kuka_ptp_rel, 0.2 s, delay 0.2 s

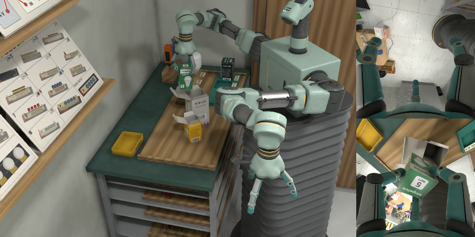R joints 111 85 -87 126 -125 132 10, 329 -416 339, 7 1 -100, -96 26 -7, 60, tips 0 -33 146, 35 20 146, -35 20 146. L joints 98 -11 75 101 30 133 129, 424 438 357, 0 0 -100, 0 -100 0, 142, tips 0 82 147, 71 -41 147, -71 -41 147. Torso joints 494. Base. Camera 933 1184 1241, -27 -78 -57, -93 37 -6

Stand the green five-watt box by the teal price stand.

R: PTP_REL {A1 -4.08, A2 10.31, A3 4.28, A4 1.81, A5 -0.46, A6 -0.50, A7 -20.53}
R: GRIP(45.0)
R: SET_thumb({thumb_x 0.0, thumb_y -1.3, thumb_z 1.0})
R: SET_index({index_x -0.7, index_y 1.4, index_z 0.0})
L: PTP_REL {A1 -0.01, A2 0.02, A3 0.00, A4 -0.08, A5 0.00, A6 0.03, A7 0.05}
